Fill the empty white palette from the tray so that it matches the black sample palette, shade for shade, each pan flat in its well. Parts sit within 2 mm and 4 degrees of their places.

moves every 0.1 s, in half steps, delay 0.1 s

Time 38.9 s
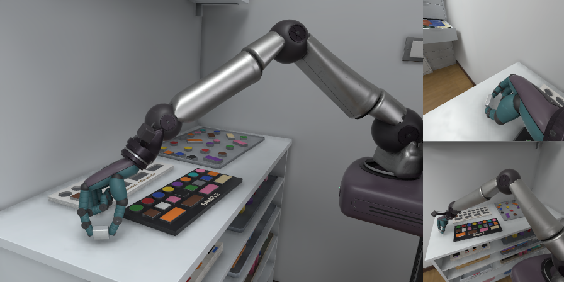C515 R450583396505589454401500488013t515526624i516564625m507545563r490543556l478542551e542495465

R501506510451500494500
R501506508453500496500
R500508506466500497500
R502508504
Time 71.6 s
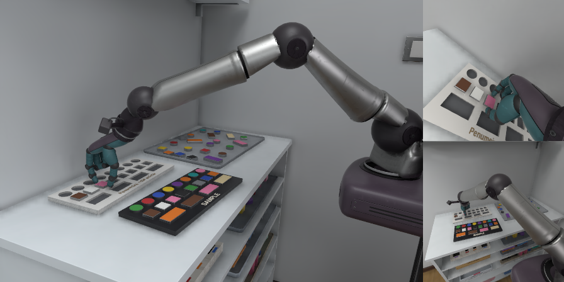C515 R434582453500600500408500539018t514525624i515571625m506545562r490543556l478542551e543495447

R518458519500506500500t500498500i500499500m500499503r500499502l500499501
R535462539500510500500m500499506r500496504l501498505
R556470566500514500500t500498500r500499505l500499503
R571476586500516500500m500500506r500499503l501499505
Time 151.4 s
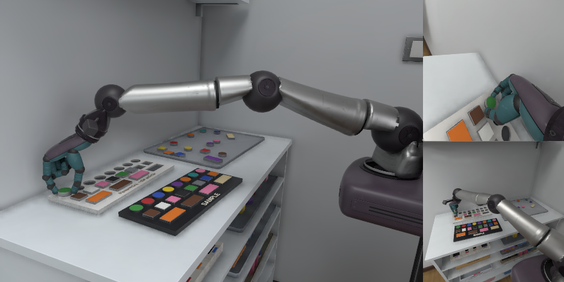C515 R416582438500600500401500488017t516524624i515567626m507545563r490542556l478542551e531522456

Ri500503500
Rt500498500
Rt500498500
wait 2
R504482500t500497500
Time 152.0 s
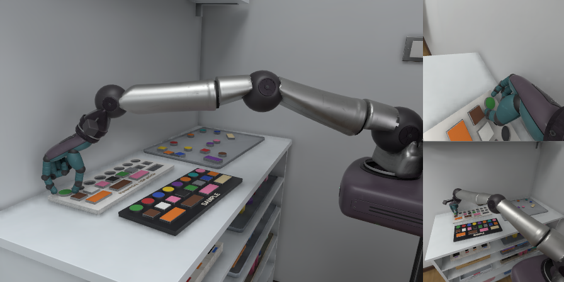C515 R416582438500600500401500488019t515523624i516569625m507545563r490542556l478542551e531522456

R506468503t500494500i500506500m500499502r500500502l500499501
R514458525m500499506r500500504l500498504
R526460552t500499501i500503500m500498507r500499503l500499503
R541468589m499499507r500499506l501499505
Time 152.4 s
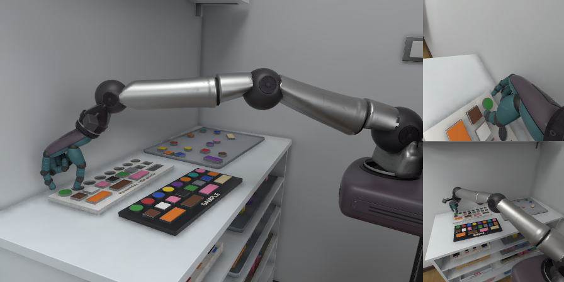C515 R417578440500600500401500488026t515518624i516575625m507544567r490541559l478540553e532516459

R551476612t500502500m499500505
R559484628r500500504l500500503
R561488633m500501502r500500502l500500502
R561492633r500500502
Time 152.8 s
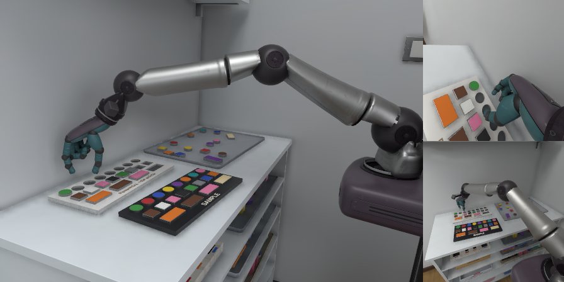C515 R425575459500600500401500488024t516520624i516574626m506543573r490540564l478540557e540503473

R559494636m500500501
R559498634l501500501
R559498634
R561498633
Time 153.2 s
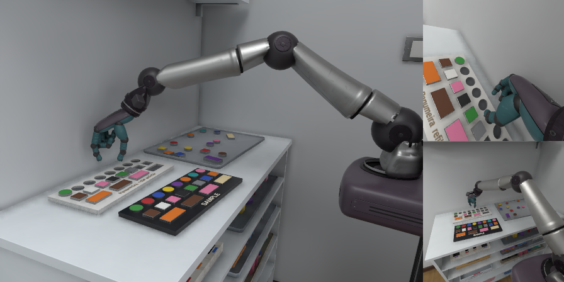C515 R435574481500600500401500488024t515520624i516574626m506543574r490540566l479540559e548497488

R561496635
R561498633
R559498634e549508578
R559498634e548514576
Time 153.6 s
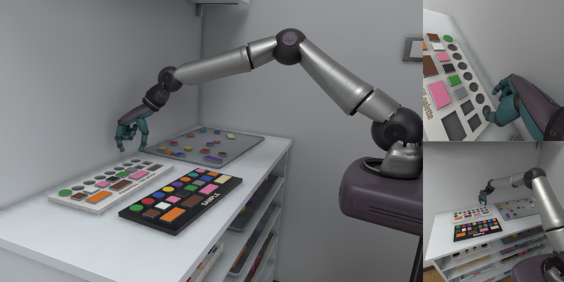C515 R445574504500600500401500488024t515520624i516574626m506543574r490540566l479540559e557495501

R559498636
R561498635
R561500633
R559504634
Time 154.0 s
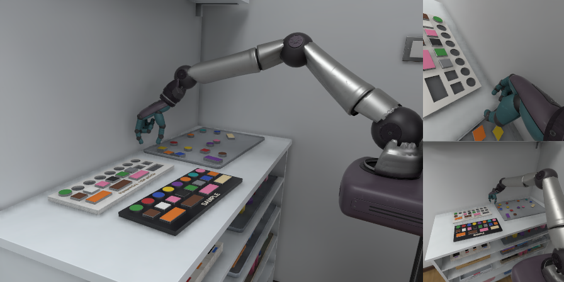C515 R454574527500600500401500488024t515520624i516574626m506543574r490540566l479540559e565498512

R559510632
R554518622
R549524608
R539526583
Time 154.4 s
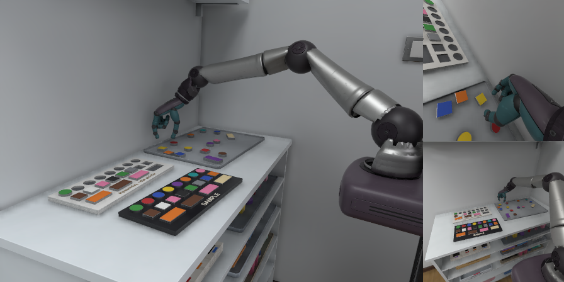C515 R464576548500600500401500488024t515520624i516574626m506543574r490540566l479540559e570505521

R527524560
R517514533
R507506513
hold
